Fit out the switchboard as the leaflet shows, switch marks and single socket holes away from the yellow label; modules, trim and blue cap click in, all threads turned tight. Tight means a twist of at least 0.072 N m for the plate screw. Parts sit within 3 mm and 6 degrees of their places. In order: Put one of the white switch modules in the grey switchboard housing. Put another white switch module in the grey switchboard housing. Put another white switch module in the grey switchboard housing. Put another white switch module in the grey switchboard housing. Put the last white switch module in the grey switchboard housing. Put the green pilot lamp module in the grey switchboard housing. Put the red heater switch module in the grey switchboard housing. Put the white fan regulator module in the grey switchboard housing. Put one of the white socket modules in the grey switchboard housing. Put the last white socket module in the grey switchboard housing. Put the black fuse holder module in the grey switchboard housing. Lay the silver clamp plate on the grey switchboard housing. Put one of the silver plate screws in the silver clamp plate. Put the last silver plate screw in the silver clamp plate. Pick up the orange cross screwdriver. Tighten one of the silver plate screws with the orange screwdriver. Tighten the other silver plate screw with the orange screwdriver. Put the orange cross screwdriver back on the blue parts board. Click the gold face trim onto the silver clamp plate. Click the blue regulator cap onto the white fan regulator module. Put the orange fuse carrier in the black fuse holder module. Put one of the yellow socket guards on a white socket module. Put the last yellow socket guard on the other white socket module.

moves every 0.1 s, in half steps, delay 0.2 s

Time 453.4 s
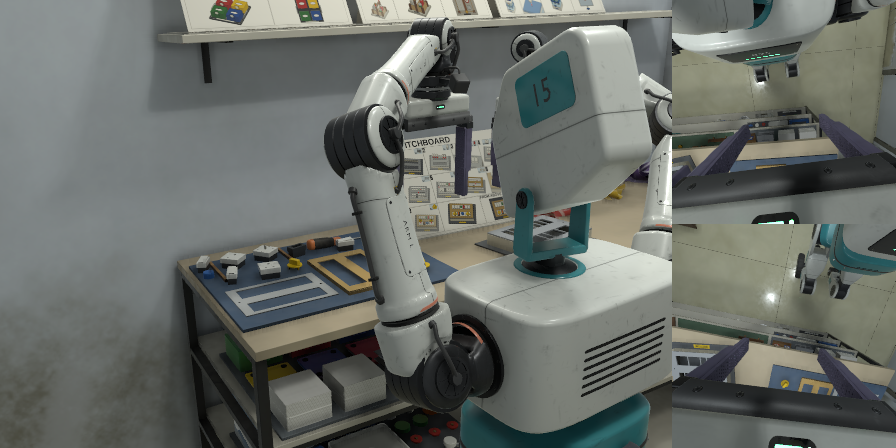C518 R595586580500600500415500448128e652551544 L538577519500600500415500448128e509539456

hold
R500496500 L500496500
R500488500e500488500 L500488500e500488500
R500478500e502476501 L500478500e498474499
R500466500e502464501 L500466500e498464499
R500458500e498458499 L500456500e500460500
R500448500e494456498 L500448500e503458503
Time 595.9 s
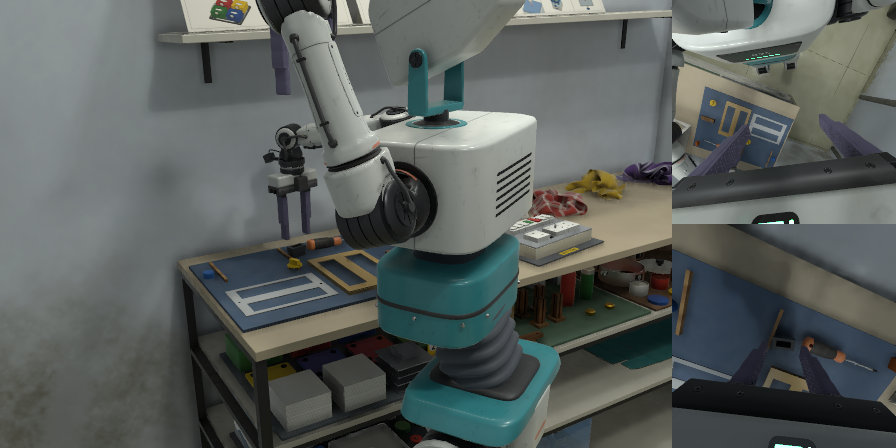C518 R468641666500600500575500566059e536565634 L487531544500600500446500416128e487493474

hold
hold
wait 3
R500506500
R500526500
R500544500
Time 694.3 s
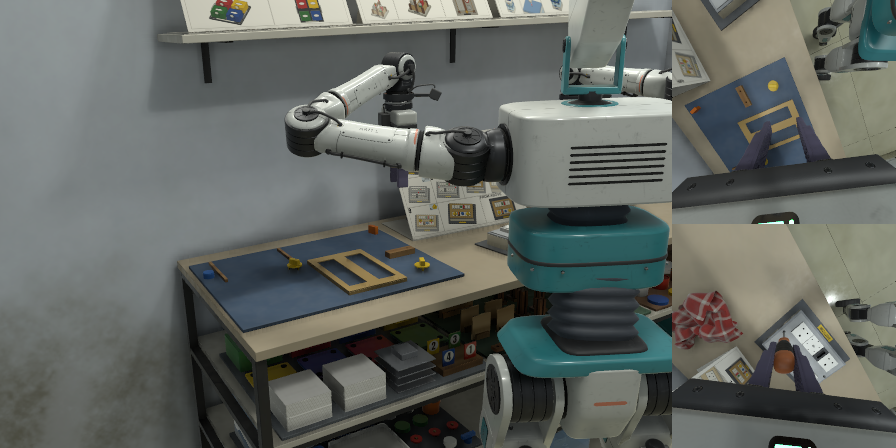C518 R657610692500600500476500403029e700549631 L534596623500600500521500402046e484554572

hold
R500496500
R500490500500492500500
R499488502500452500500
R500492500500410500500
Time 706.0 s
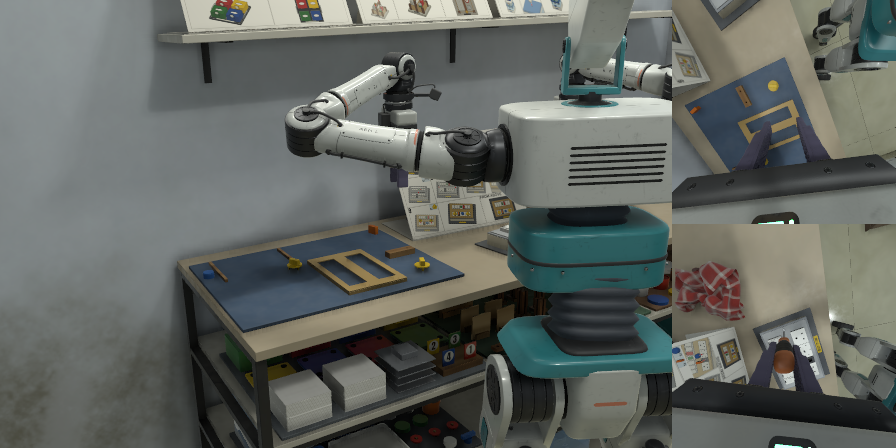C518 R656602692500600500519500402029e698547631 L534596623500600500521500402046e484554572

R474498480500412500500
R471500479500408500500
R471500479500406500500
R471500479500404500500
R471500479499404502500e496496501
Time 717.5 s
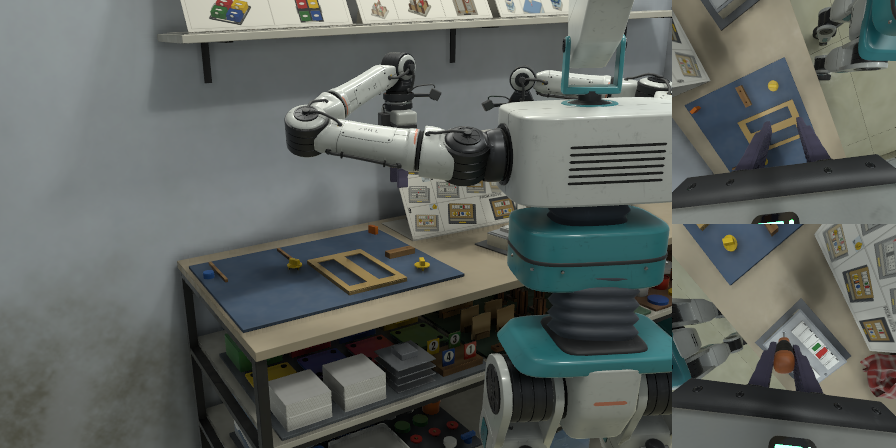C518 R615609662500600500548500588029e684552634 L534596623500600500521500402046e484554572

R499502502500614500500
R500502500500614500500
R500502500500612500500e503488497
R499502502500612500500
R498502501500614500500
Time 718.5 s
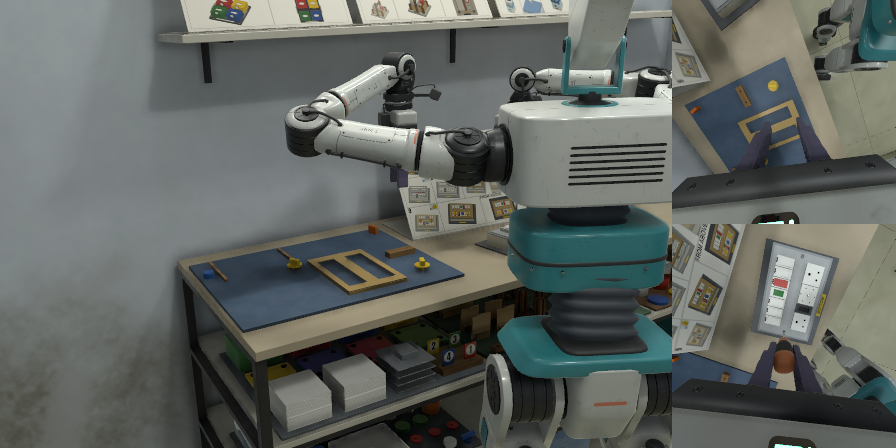C518 R614610662500600500548500412029e684547633 L534596622500600500521500402046e484554572

R500502500500504500500
hold
hold
R500496500
R500488500500490500500
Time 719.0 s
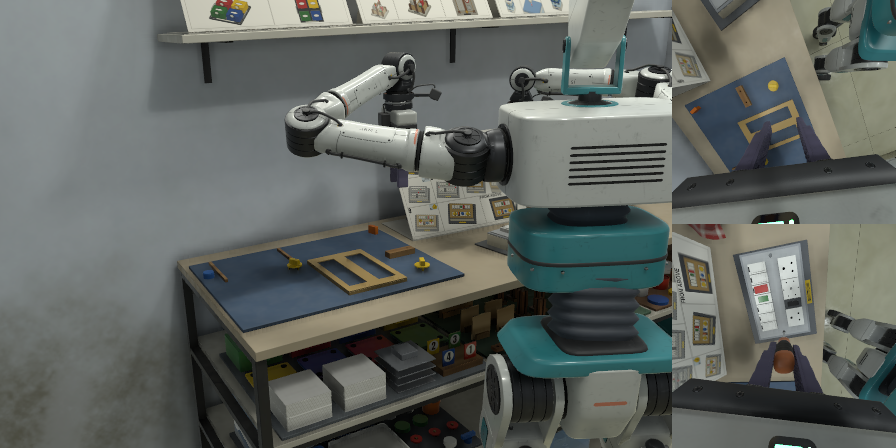C518 R614610662500600500530500405029e684547633 L534596623500600500521500402046e484554572

R500488500500450500500
R500494500500410500500
R500498500500392500500
R500498500502388501500
R501500498502386501500
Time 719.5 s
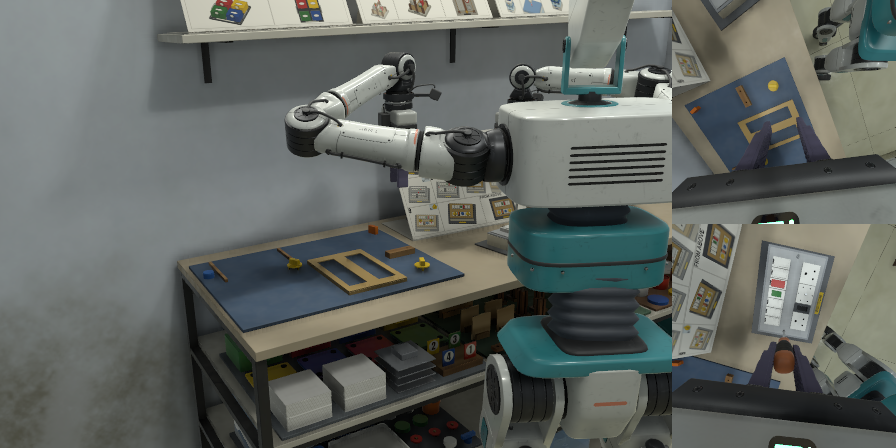C518 R614608662500600500577500436029e683548633 L534596623500600500521500402046e484554572

R501500498500386500500
R502500501500388500500
R499498502500388500500
R502498501500388500500
R500500500500386500500
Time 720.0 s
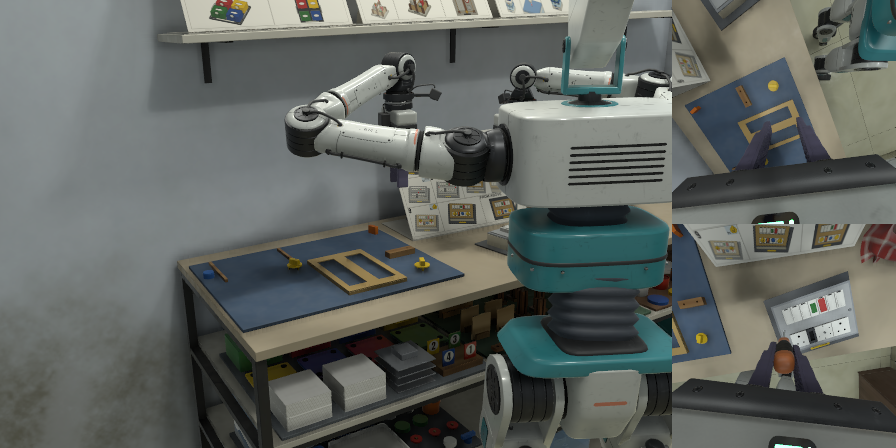C518 R615608662500600500593500536029e684551634 L534596623500600500521500402046e484554572

R500500500500386500500
R500500500500388500500
R500500500500388500500
R499500502500386500500
R499500502500386500500
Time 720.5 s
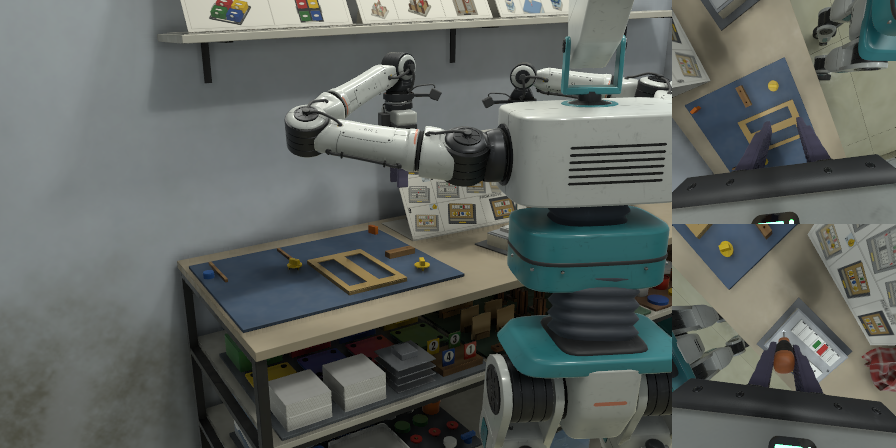C518 R615608662500600500513500599029e684553634 L534596623500600500521500402046e484554572

R500500500500388500500
R500500500500388500500
R500500500500386500500
R500498500500386500500
R500498500500388500500
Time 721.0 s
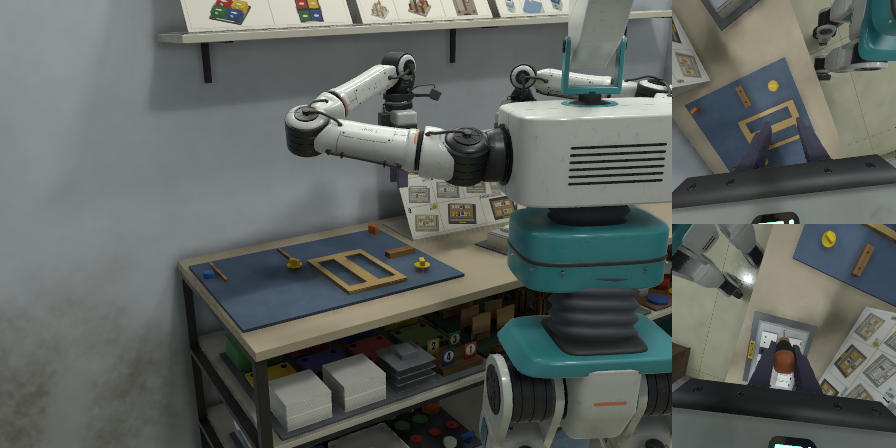C518 R615608662500600500419500559029e683555635 L534596623500600500521500402046e484554572

R498500499500388500500
R498502499500386500500
R500502500501386498500
R500502500502396501500
R500506500502434501500
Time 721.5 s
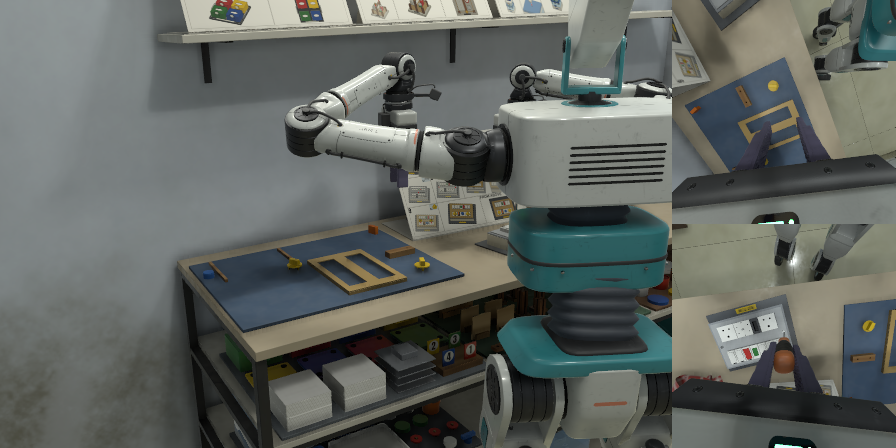C518 R614608662500600500409500458029e683556635 L534596623500600500521500402046e484554572

R500512500500484500500
R500510500500544500500
R499504502500590500500
R499504502500610500500
R500502500500614500500
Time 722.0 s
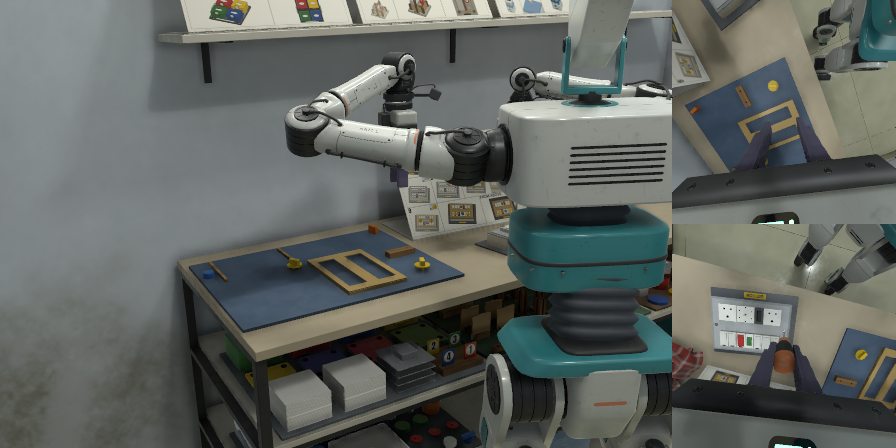C518 R614610662500600500407500462029e683557635 L534596622500600500521500402046e484554572

R502502501500614500500
R502502501499614502500
R502502501499614502500e509492498
R500502500500612500500
R498502499500612500500
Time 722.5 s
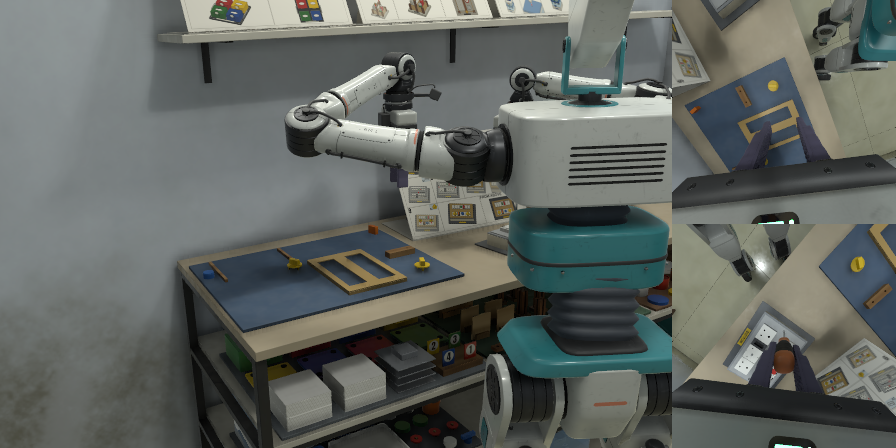C518 R615610662500600500416500555029e683556635 L534596623500600500521500402046e484554572

R498502499500614500500
R501502498502614501500
R500502500502612501500
R500502500500612500500
R500502500500614500500
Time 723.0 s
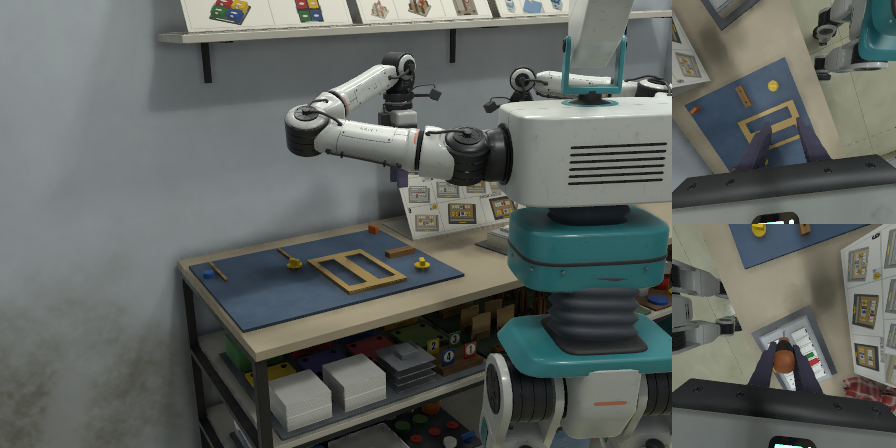C518 R615610662500600500518500598029e684554635 L534596622500600500521500402046e484554572

R500502500500614500500
R500502500500612500500
R500502500500612500500
R498502499500612500500
R498502499500614500500
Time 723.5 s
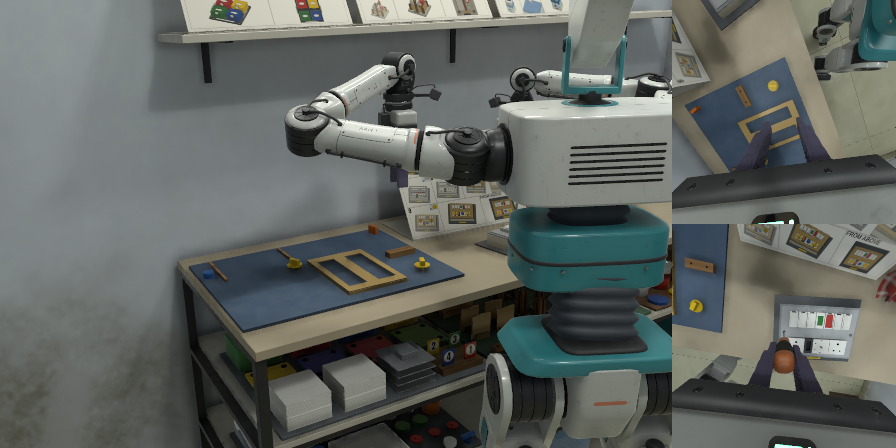C518 R615610662500600500595500532029e684552634 L534596623500600500521500402046e484554572

R498502499500614500500
R499502502500612500500
R499502502500612500500
R499502502500614500500
R500502500500606500500e499486498
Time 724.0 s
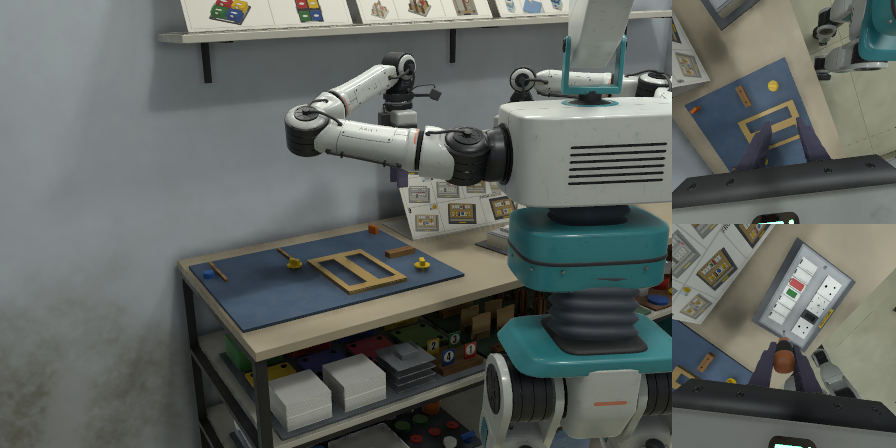C518 R614610662500600500573500432029e684550634 L534596623500600500521500402046e484554572

R500502500500564500500
R500502500500522500500
hold
hold
R500496500
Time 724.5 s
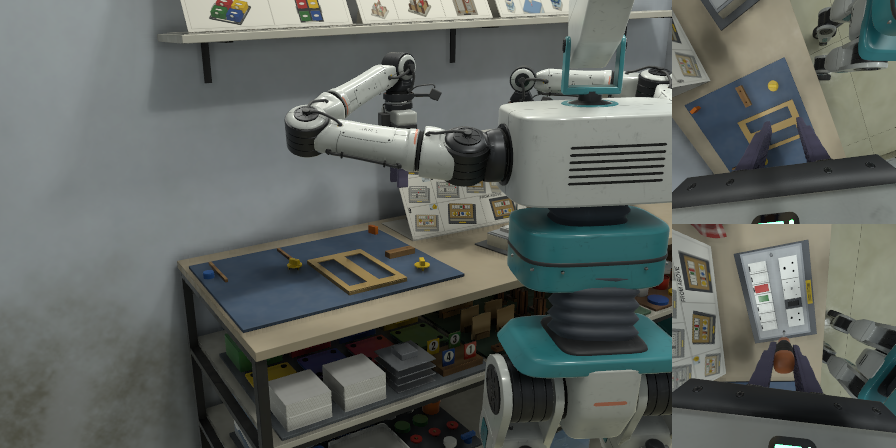C518 R614610662500600500531500405029e684548634 L534596623500600500521500402046e484554572

R498490499501492498500
R498488499500452500500
R500492500500408500500
R502498501500390500500
R500500500502388501500
R500500500502388501500
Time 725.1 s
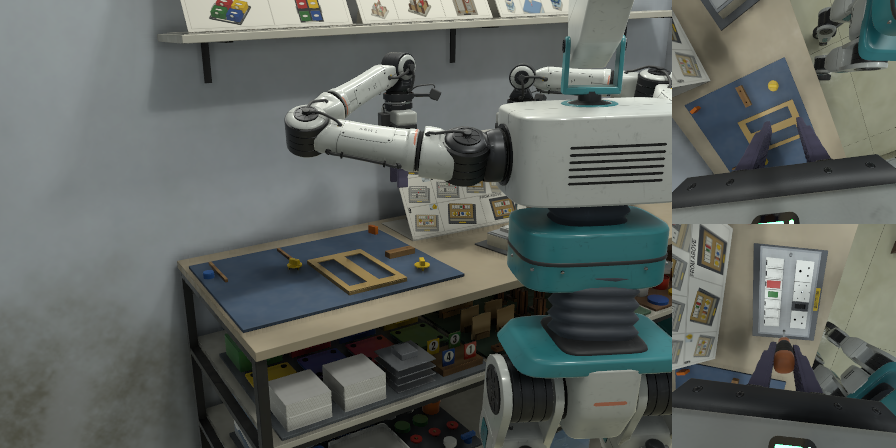C518 R614608662500600500570500429029e683549634 L534596623500600500521500402046e484554572

R501498498500388500500
R500498500500386500500
R502500501500386500500
R502500501500388500500
R500500500500388500500
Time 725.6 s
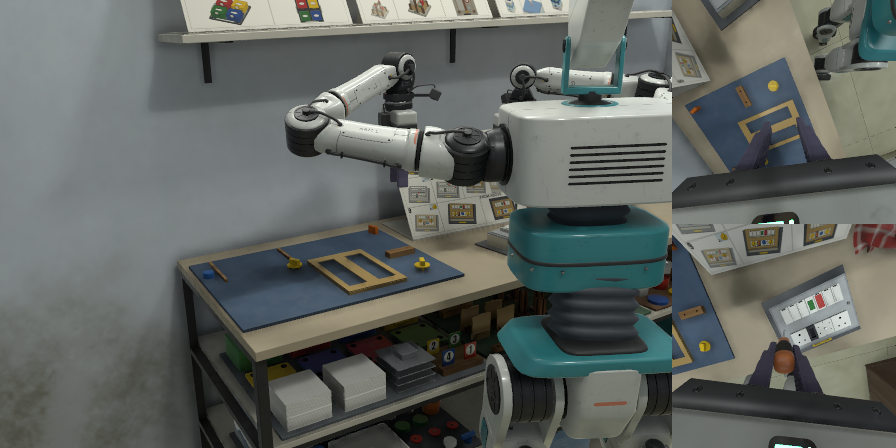C518 R614608662500600500596500527029e684551634 L534596623500600500521500402046e484554572

R500500500500386500500
R500500500500386500500
R500500500500388500500
R500500500500388500500
R499500502500386500500
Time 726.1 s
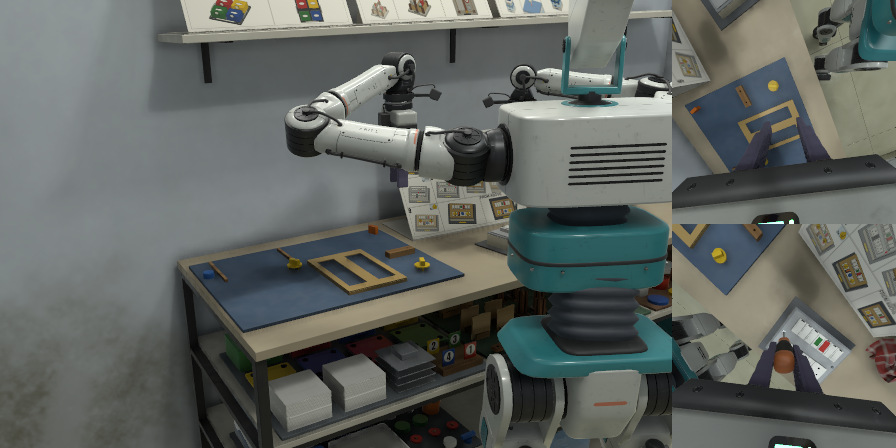C518 R615608662500600500523500597029e684554635 L534596623500600500521500402046e484554572

R499498502500386500500
R500498500500388500500
R500500500500388500500
R500500500500386500500
R500500500500386500500
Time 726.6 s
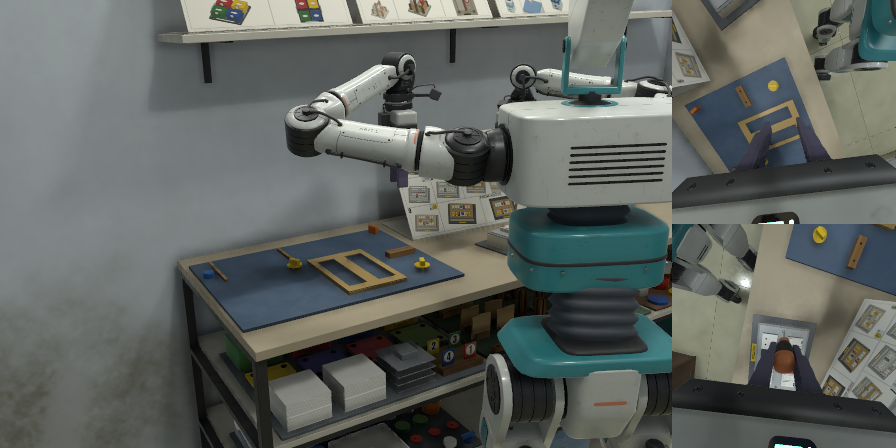C518 R615608662500600500426500567029e683555635 L534596623500600500521500402046e484554572

R498500499500388500500
R498500499502388501500
R499500502502386501500
R500502500501394498500
R500508500501434498500
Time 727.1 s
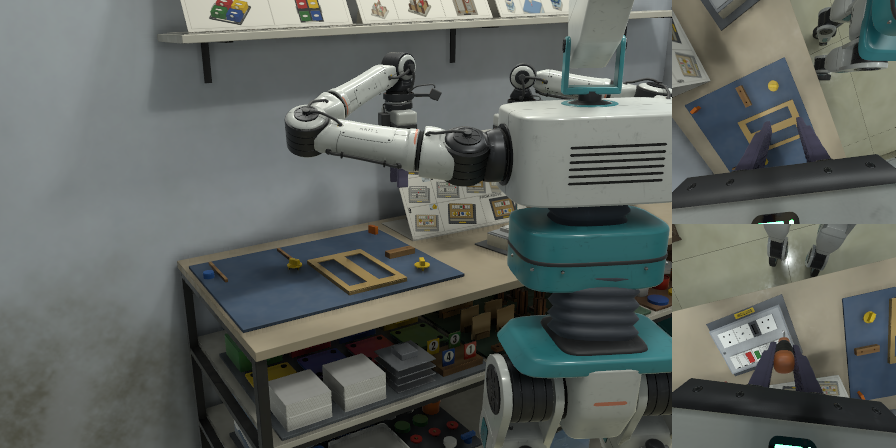C518 R614608662499600500406499467029e683556635 L534596623500600500521500402046e484554572

R500512500500484500500
R500508500500544500500
R500504500500590500500
R500504500500610500500
R502504501500614500500
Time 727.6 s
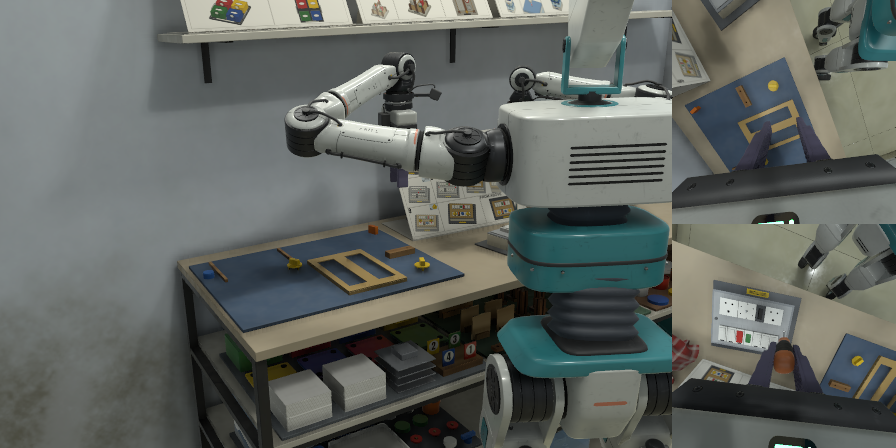C518 R614609662500600500412500452029e683557635 L534596623500600500521500402046e484554572

R502502501500614500500
R502502501500614500500
R500502500500614500500
R500502500500614500500
R500502500500614500500
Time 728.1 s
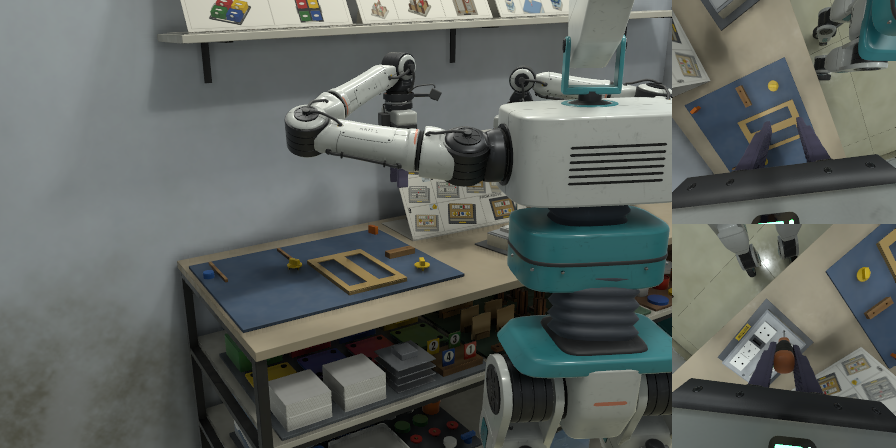C518 R615610662500600500416500554029e683556635 L534596623500600500521500402046e484554572

R501502498502614501500
R501502498502612501500
R500502500499612502500
R500502500499614502500
R500502500500614500500e505488497
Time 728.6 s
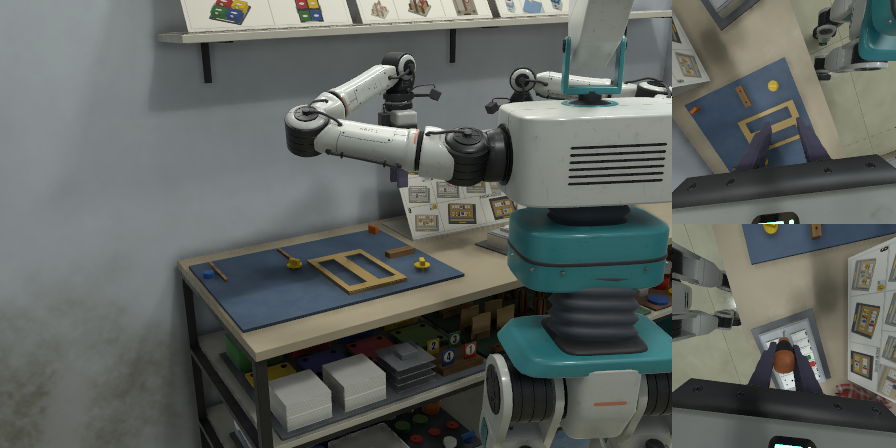C518 R615610662500600500507500600029e684555635 L534596622500600500521500402046e484554572

R498502499500612500500
R500502500500612500500
R498502499500614500500
R498502499500614500500
R498502499500612500500
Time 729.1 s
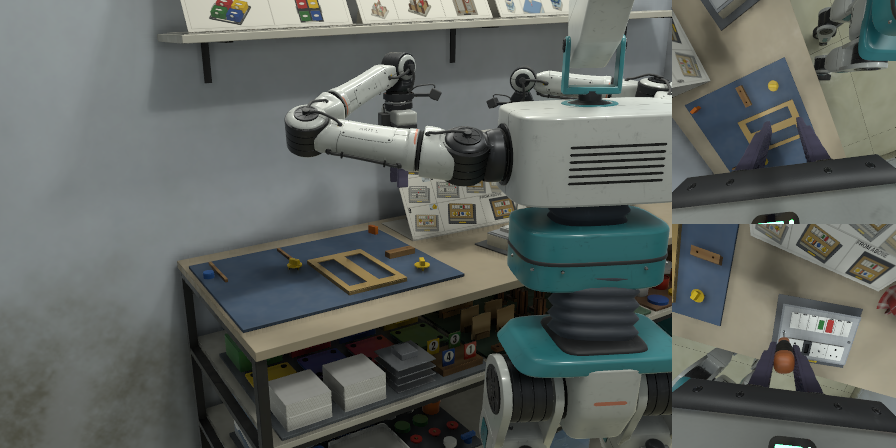C518 R615610662500600500591500542029e684553634 L534596623500600500521500402046e484554572

R499502502500612500500
R499502502500614500500
R499502502500614500500
R500502500500612500500
R500502500500604500500
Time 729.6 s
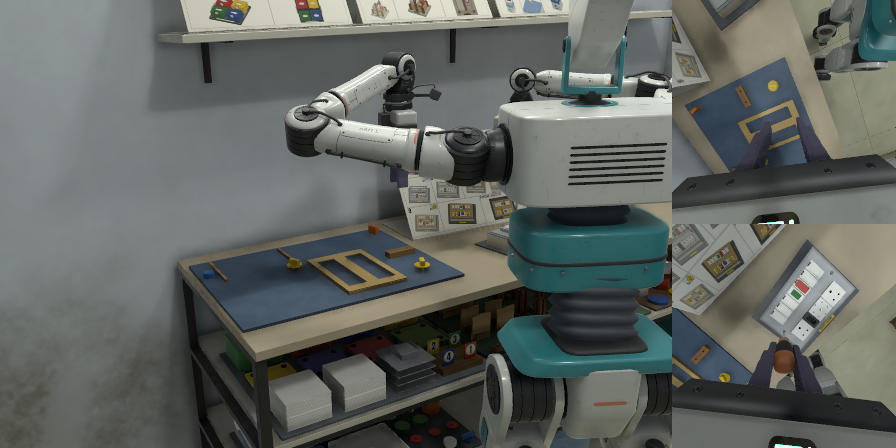C518 R614610662500600500580500440029e684551634 L534596623500600500521500402046e484554572

R500502500500566500500
R499502502500524500500
hold
hold
R500496500
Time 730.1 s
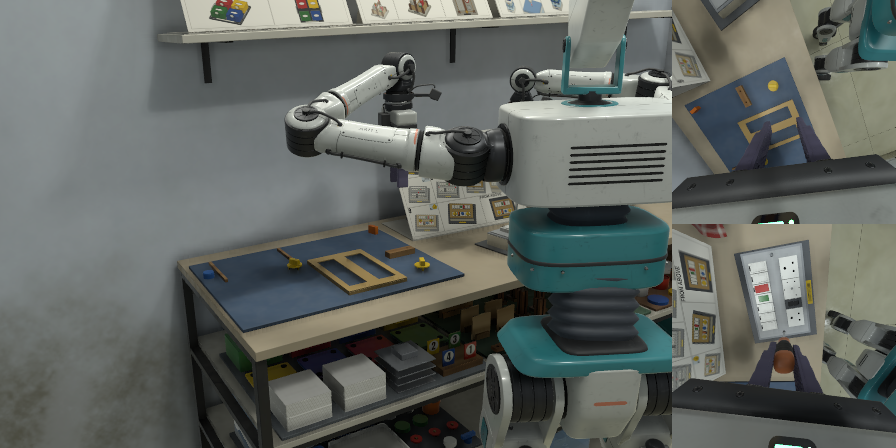C518 R614610662500600500531500405029e684550634 L534596623500600500521500402046e484554572

R500490500500490500500
R500488500500452500500
R499492498500410500500
R501498498502390501500
R500500500502386501500
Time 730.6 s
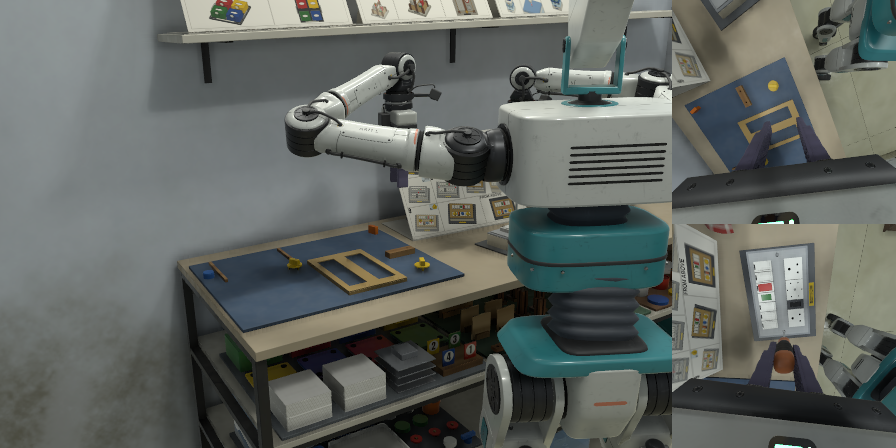C518 R614608662500600500553500415029e684550634 L534596623500600500521500402046e484554572

R502498501500388500500
R500500500500388500500
R500500500500388500500
R500500500500386500500
R500498500502386501500
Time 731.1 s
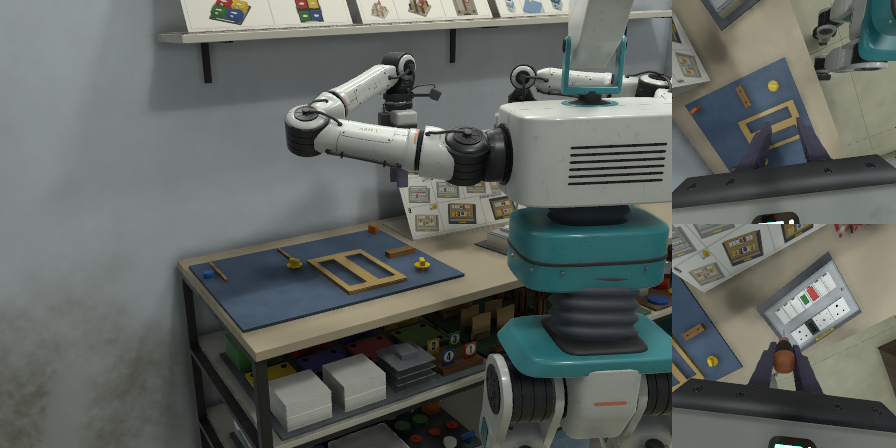C518 R615608662500600500600500495029e684552634 L534596623500600500521500402046e484554572

R502500501502388501500
R502500501500388500500
R500500500500386500500
R499500502500386500500
R499500502501388498500
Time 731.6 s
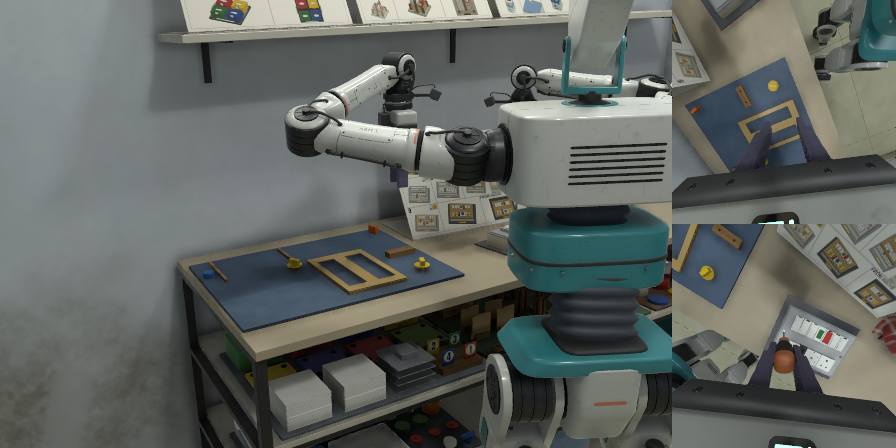C518 R615608662500600500552500585029e684554635 L534596623500600500521500402046e484554572

R499498502500388500500
R500498500500386500500
R500500500500386500500
R500500500500388500500
R500500500501388498500
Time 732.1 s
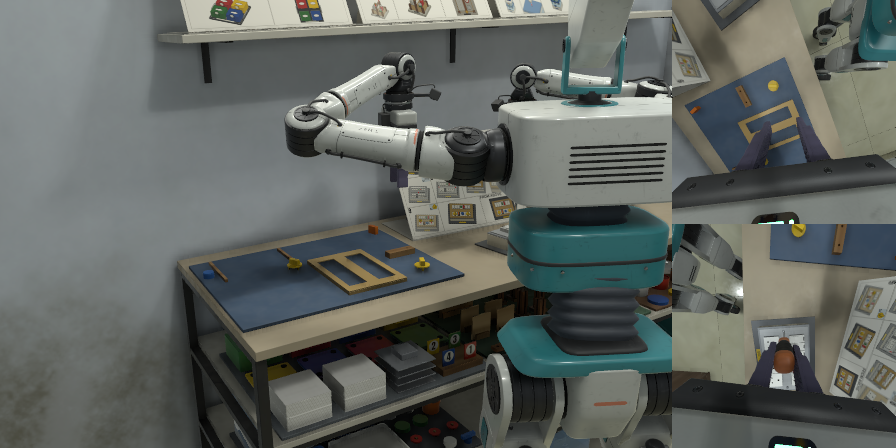C518 R615608662500600500441500581029e683555635 L534596623500600500521500402046e484554572

R500500500501386498500
R498500499500386500500
R498500499500388500500
R500500500500388500500
R498502499500394500500
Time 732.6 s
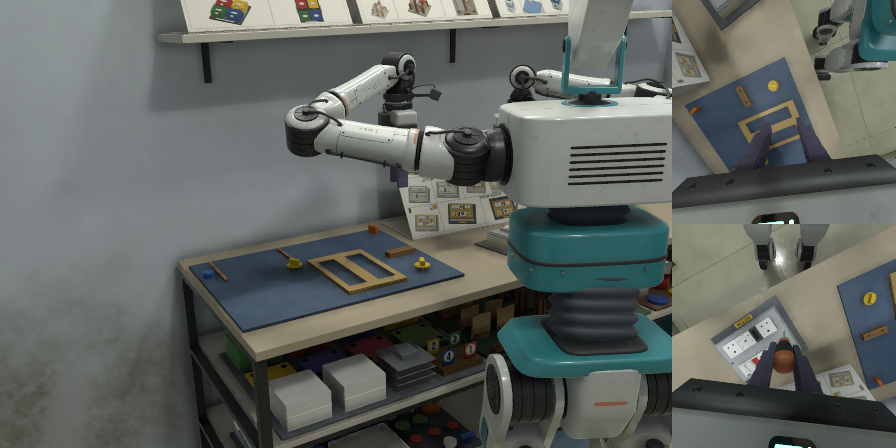C518 R614608662500600500401500488029e683556635 L534596623500600500521500402046e484554572

R500508500500434500500
R500512500500484500500
R502510501500544500500
R500504500500590500500
R500504500500610500500
